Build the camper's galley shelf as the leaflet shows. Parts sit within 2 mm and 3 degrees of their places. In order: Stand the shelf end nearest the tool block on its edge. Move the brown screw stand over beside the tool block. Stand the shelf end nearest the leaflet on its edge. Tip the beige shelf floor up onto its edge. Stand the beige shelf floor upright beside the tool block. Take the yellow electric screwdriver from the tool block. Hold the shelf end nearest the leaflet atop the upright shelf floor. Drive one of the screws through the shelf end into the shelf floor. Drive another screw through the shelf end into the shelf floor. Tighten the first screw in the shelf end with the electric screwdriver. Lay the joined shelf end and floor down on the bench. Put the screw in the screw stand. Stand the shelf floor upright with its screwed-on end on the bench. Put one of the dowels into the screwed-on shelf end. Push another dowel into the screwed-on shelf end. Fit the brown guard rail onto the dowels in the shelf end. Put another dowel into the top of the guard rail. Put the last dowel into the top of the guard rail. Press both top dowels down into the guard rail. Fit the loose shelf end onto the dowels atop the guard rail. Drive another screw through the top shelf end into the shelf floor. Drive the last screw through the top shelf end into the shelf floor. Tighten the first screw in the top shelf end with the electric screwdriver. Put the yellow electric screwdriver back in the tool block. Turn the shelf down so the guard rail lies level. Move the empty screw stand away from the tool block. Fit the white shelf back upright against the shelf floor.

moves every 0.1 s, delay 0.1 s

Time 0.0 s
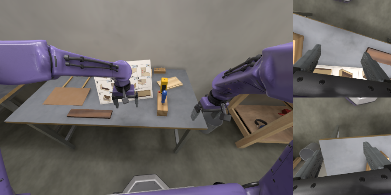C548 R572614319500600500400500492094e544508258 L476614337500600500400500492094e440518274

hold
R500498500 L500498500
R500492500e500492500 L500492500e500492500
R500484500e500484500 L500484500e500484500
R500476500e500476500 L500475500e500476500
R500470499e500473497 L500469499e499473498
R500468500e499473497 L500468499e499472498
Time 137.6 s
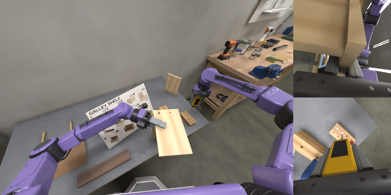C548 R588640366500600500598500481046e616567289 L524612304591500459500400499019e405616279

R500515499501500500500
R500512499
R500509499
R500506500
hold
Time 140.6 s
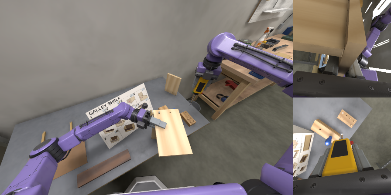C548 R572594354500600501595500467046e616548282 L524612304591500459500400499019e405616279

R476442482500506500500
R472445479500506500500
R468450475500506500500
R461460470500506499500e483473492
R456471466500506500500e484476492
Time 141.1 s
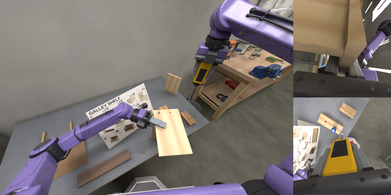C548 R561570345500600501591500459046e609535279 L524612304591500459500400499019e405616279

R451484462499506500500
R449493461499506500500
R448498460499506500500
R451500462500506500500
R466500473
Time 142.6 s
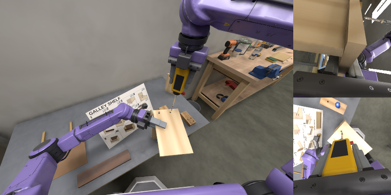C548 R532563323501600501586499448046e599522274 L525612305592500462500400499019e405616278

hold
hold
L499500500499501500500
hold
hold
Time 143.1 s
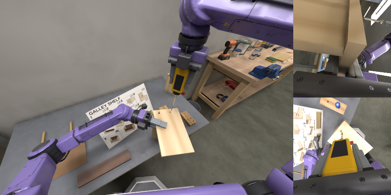C548 R532563323501600501586499448046e599522274 L525612305593500463500400499019e404617278

hold
hold
R499506502500500501500
R498513504
R499517504
R499515502
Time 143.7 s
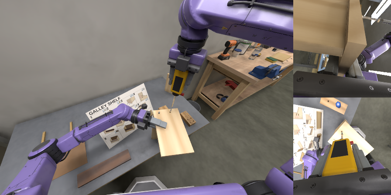C548 R532566324500600501586500448046e599523275 L525612305593500463500400499019e404616278

R500514500e505508506
R500514499
R500510499
R500505500
hold
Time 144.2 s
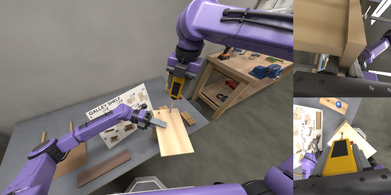C548 R532571324500600501586500448046e601526277 L525612305593500463500400499019e404616278

hold
R500503501499500500500
hold
hold
R501506500
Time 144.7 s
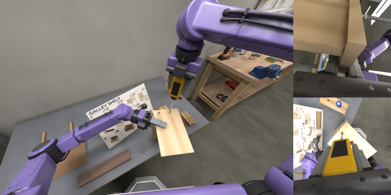C548 R532571324500600501586501448046e601526277 L525612305593500463500400499019e404616278

R501508500
R501511501
R501513501
R501514502
hold
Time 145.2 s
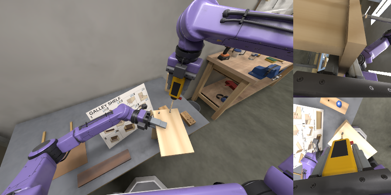C548 R532572324499600502586501448046e601526278 L525612305593500463500400499019e404617279

R501515502
R501515502
hold
R501513502
hold
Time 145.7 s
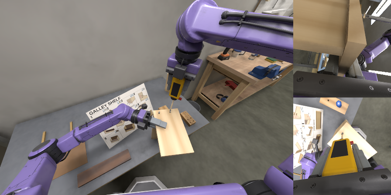C548 R532572324500600501586501449046e601526278 L525612305593500463500400499019e404617279

hold
R500513502
hold
hold
hold
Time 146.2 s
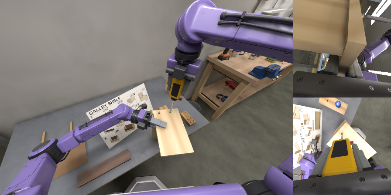C548 R532573324501600501586500449046e601526278 L525612305593500463500400499019e404617279

R500512503
R500512503
R500512502
R500512502
hold
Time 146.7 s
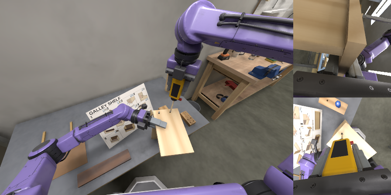C548 R532573324501600501586500449046e601526278 L525612305593500463500400499019e404617279

hold
hold
hold
hold
hold
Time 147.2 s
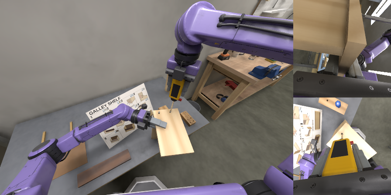C548 R532574324501600501586500449046e601526278 L525612305593500463500400499019e404617279

R500510502
R500510502
R500510502
R500511502
hold
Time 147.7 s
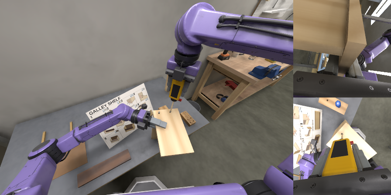C548 R532574324501600501586500449046e601526278 L525612305593500463500400499019e404617279

hold
hold
R500510502
R500510502
R500510502
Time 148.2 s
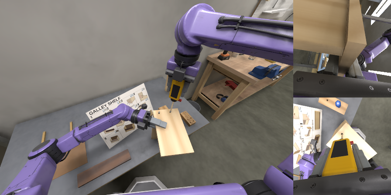C548 R532575324501600501586500449046e601527278 L525612305593500463500400499019e404617278

R500510502
R500510502
hold
R500510502
R500511502
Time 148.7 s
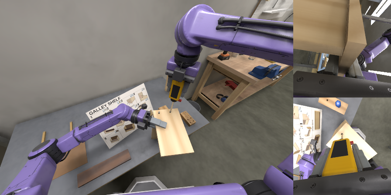C548 R532575324501600501586500449046e601527278 L525612305593500463500400499019e404617279

hold
hold
hold
R500511502
hold
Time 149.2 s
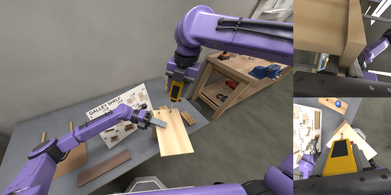C548 R532575324501600501586500449046e602527278 L525612305593500463500400499019e404617279

hold
R500511502
hold
hold
R500511502
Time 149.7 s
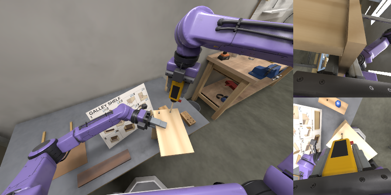C548 R532576324501600501586500449046e602527278 L525612305593500463500400499019e404617279

hold
R500511502
hold
R499511502
hold
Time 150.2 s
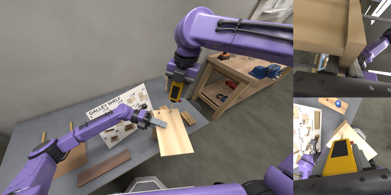C548 R532576324501600501586500449046e602527279 L525612305593500463500400499019e404617279

R500511502
R500511502
R500512502
hold
hold
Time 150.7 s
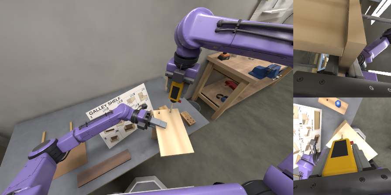C548 R532576324501600501586500450046e602527279 L525612305593500463500400499019e404617279

hold
R500512502
hold
R500512502
hold
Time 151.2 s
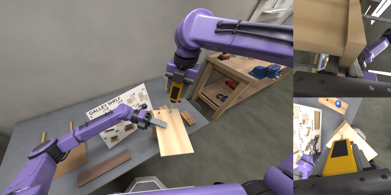C548 R532576324501600501586500450046e602527279 L525612305593500463500400500019e404617279

L500501502
R500512503
hold
R500513503
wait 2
R500503503
R500493503
R500482503
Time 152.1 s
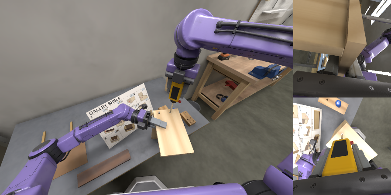C548 R532576324501600501587500450046e602527279 L525612305593500463500400500019e405617279

R497474501
R486476497
R473484494
R463490494
R461493495e472490508
